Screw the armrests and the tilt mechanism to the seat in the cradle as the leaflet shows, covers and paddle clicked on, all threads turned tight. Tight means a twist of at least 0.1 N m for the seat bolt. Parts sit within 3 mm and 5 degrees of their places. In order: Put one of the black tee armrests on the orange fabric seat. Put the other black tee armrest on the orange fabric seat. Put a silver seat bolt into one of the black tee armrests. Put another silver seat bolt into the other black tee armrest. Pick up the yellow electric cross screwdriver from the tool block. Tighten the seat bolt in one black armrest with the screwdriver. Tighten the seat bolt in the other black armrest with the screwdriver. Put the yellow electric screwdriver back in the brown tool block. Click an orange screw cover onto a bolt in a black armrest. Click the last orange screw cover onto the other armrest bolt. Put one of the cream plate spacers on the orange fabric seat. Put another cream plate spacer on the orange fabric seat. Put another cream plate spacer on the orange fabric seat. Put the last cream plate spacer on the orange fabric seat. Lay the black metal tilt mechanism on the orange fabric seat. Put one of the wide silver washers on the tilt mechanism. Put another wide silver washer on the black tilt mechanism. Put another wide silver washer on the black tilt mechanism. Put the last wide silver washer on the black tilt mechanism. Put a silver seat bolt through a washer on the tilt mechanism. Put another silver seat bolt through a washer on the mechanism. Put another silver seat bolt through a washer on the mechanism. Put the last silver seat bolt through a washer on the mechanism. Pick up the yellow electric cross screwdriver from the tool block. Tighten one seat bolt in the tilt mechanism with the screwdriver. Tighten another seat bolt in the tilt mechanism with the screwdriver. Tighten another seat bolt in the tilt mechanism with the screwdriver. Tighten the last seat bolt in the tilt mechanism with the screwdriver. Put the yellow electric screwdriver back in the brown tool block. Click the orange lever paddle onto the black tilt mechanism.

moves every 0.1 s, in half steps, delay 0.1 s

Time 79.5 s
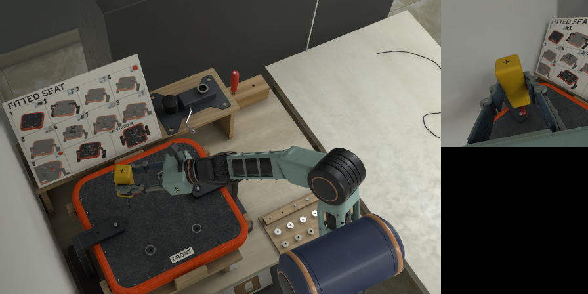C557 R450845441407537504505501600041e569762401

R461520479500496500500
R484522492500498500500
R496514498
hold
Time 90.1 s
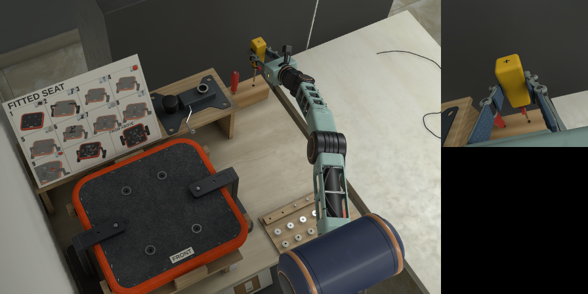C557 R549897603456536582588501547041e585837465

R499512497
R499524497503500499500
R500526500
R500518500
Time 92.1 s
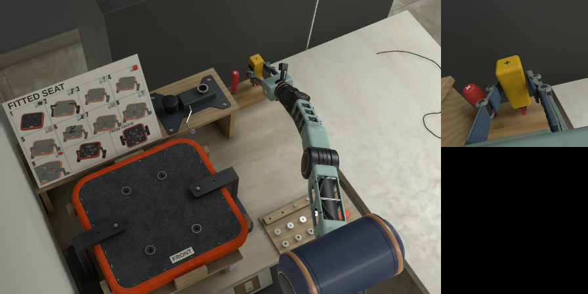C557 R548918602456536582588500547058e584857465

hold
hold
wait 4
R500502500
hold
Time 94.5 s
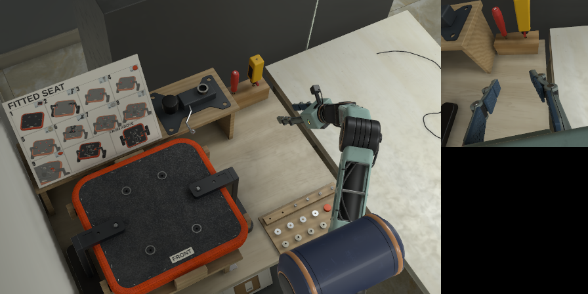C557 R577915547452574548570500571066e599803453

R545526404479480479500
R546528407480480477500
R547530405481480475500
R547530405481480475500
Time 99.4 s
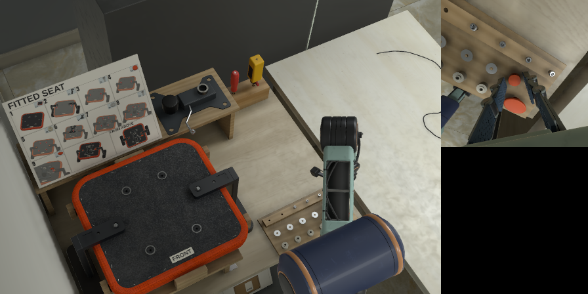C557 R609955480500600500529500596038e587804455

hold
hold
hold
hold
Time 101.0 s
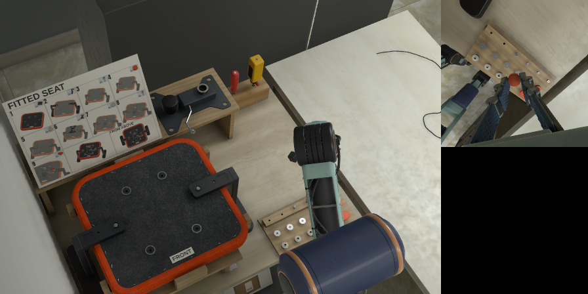C557 R586918474502600499512501599024e565778431

R406448478497488501500
R405452477498488499500
R405454477496488498500
R404456479496488498500
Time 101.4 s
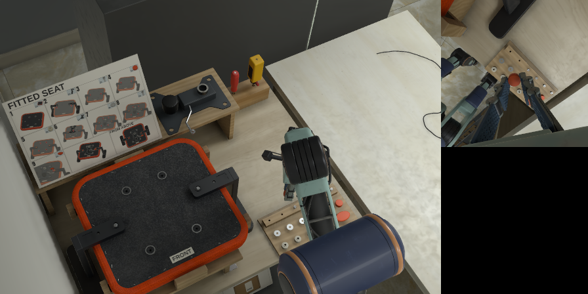C557 R566906469503600497503503600024e557771416

R403462476498488499500
R401464476498488499500
R401466476497488501500
R403468476497488501500
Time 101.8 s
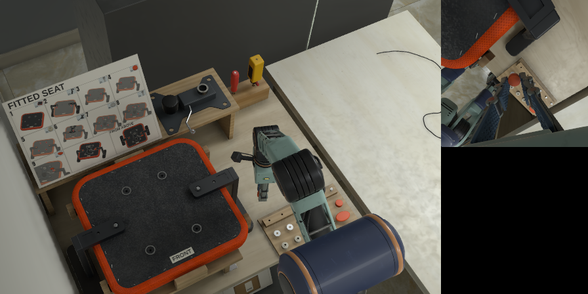C557 R544898464505600496494504600024e552768405

R401470476498488499500
R399472475498488499500
R397476474498488499500
R399478475498488499500
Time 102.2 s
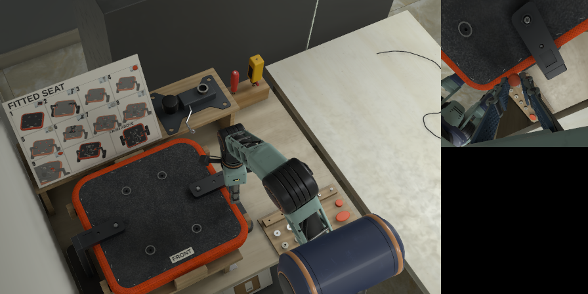C557 R522891458506600496485505599024e547768398

R399478475497488501500
R399480475497488501500
R397482476498488499500
R399484475498488499500
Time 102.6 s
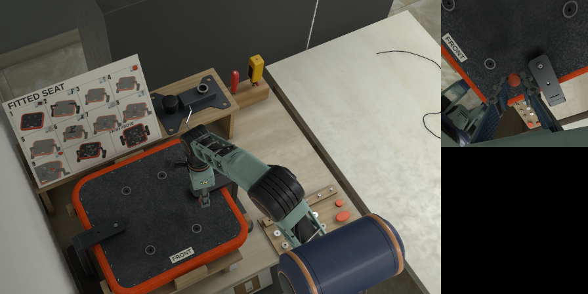C557 R500886452507600495476507597024e540771395

R397484474498488499500
R397488474500488500500
R397492476499488502500
R397494476499488502500
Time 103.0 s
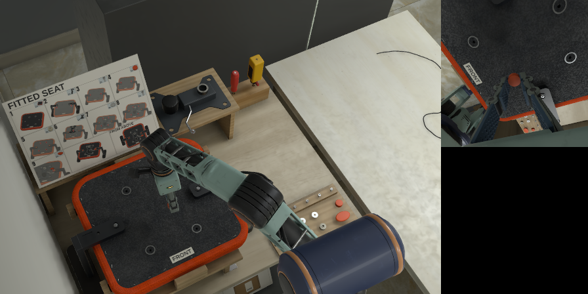C557 R478883446509599495467508594024e530777394

R397498474498488499500
R396504473498488499500
R399510475500488500500
R414522477500490500500
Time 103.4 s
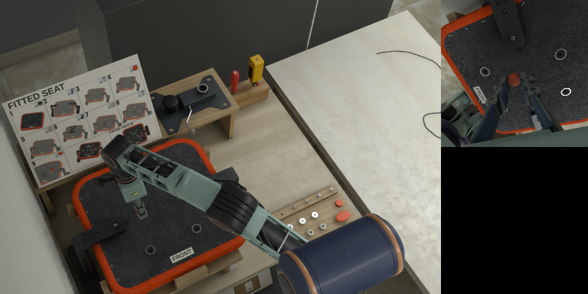C557 R455883440511599495459510591024e518789396

R432532481499492502500
R458536491499494502500
R481530498
R496518500
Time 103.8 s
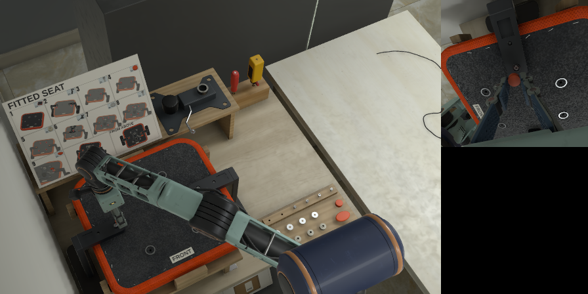C557 R442890437512599495454510588024e509803398

R500506500
hold
hold
R486506502497500505500
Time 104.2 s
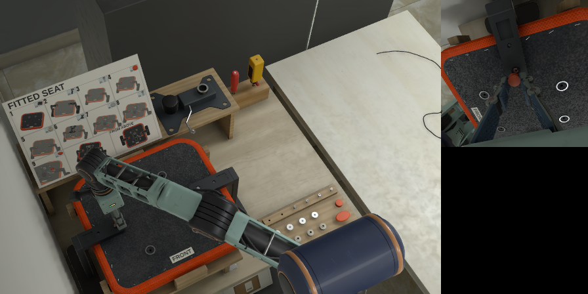C557 R442891437511599495454510588024e508804398

R474514503495500511500
R482518505
R496514503
R501508498499500502500
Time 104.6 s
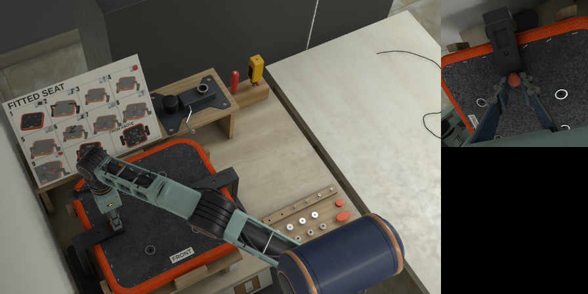C557 R438894437507599493453510588024e508806400

R503506499
R506506496
R509506495
R506508496503500504500
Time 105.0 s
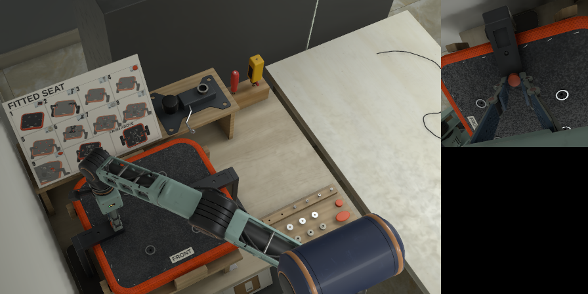C557 R439894437506600492453510588024e509805400

R503504499506500511500e512466475
R503504499507500514500
R500504500506500511500
R500504500504500506500
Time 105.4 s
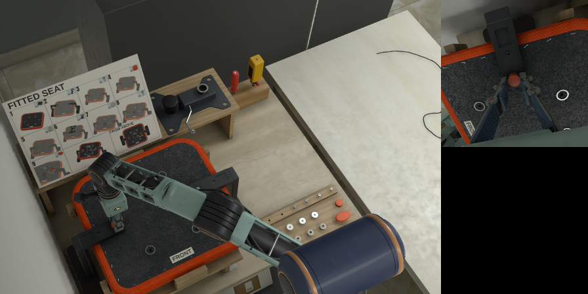C557 R440895437497600496453502588024e511798395

hold
hold
R500510500
R500516500
R500520500
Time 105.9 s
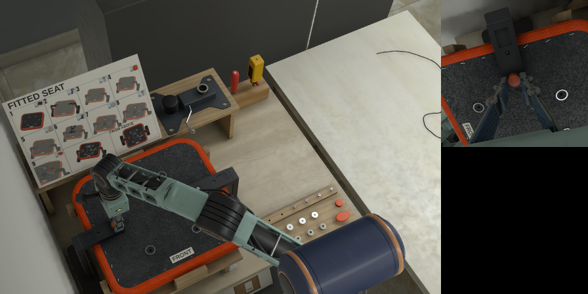C557 R440895437495600497453500588024e512796394

R499522502
R499524502
R499526502
hold
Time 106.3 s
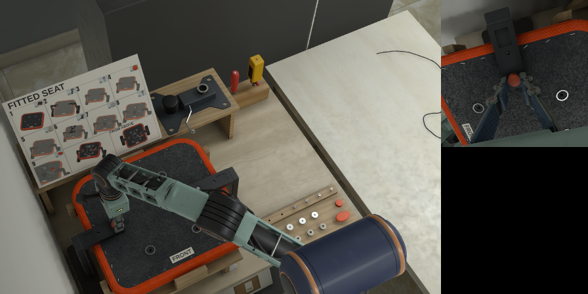C557 R440895437495600497453500588024e512796394

hold
R499518502
R499512502
R499504502
R499498502
R499496502
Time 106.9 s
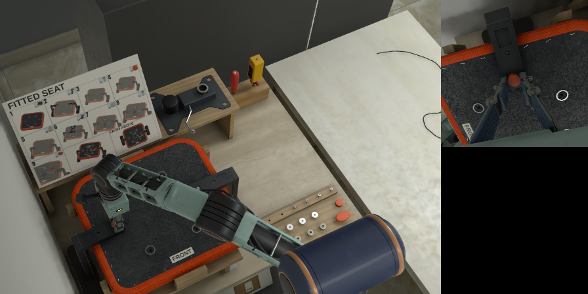C557 R440895437495600497453500588024e512796394

hold
hold
R499496502500500500513
hold
hold
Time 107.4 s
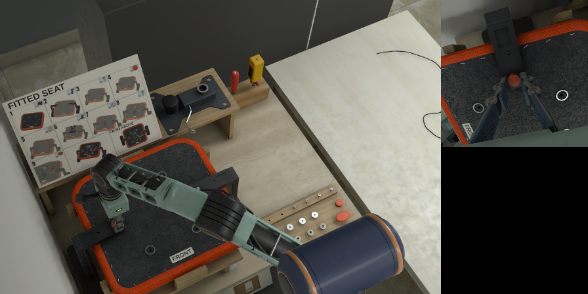C557 R440895437495600497453500588029e512796394

hold
R501502498
hold
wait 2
R508476502
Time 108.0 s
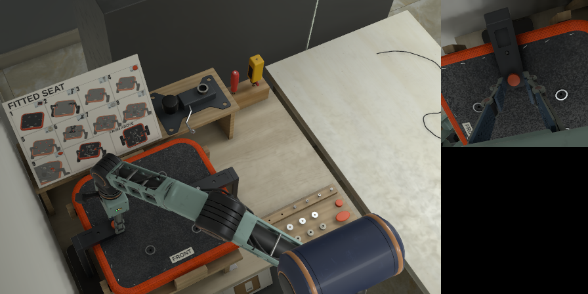C557 R440895437496600497453500588038e512796394

R520452505500498500500
R545444512500494500500
R572454521500492500500
R594470526500492500500
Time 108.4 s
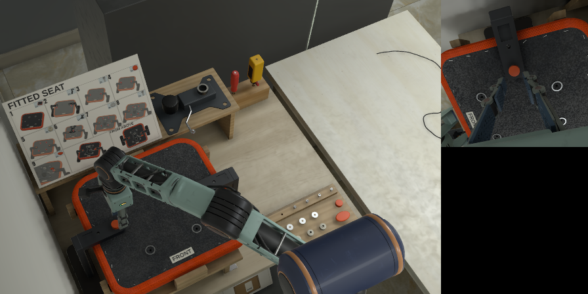C557 R445887438496600497451500587038e517790394

R604482527501492498500
R608492529501490498500
R606500528499490497500
R610504530499492497500
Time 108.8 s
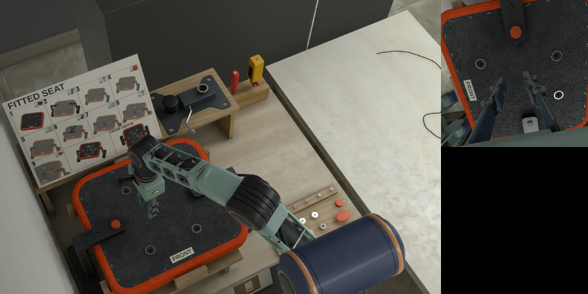C557 R466882444495600498445499583038e530777394

R608506529501492498500
R606510528502490496500
R608514529500490496500
R608516529499492497500
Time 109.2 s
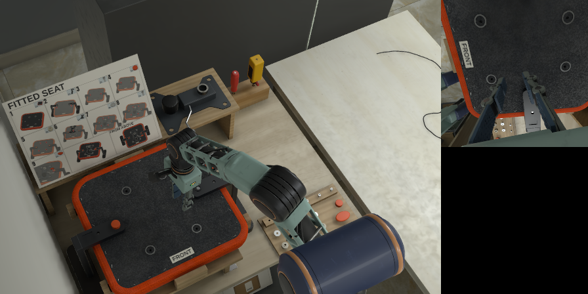C557 R490884450496600498439499579038e542770395

R606516528501492498500
R606518528501490498500
R606520528501490498500
R606522528501492498500
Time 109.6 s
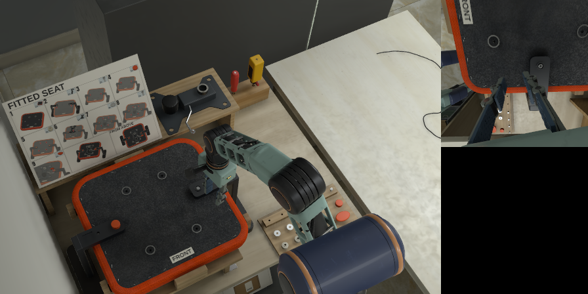C557 R514888457497600498434500575038e552766398

R606524528499492497500
R604526527499492497500
R604528527501490498500
R604528527501490498500
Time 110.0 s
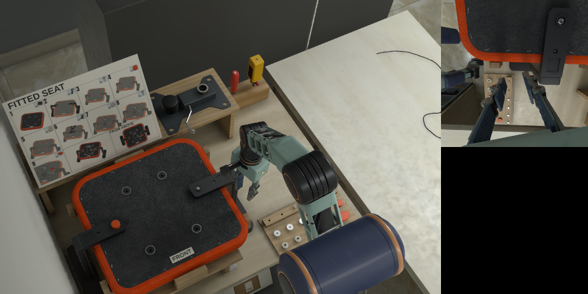C557 R537893463498600497429500570038e558765403

R603530526501492498500
R603534526501492498500
R603536526501490498500
R603536526501490498500
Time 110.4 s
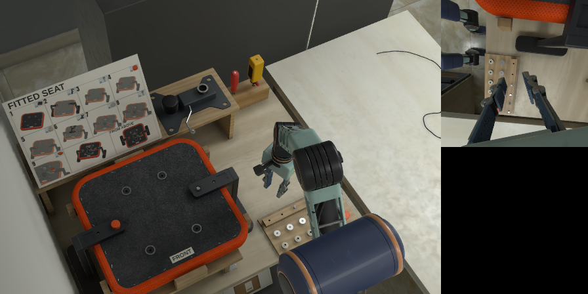C557 R559900469498600498424500565038e563767411

R601538525503492499500
R598542526504492497500
R598546526502490496500
R595548525501490498500
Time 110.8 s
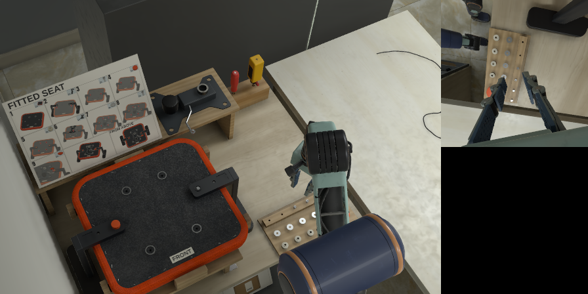C557 R582908475499600499420500560038e570771422

R597552524501492498500
R594558522503492499500
R587564521503490499500
R579572520503490499500
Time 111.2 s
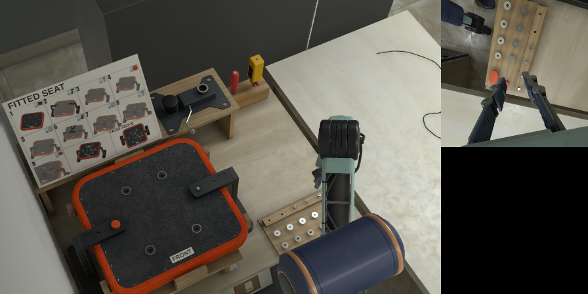C557 R602920481499600499416500554038e581780435

R569580517503492499500
R551580513503492499500
R533576509501494498500
R517560506501496498500
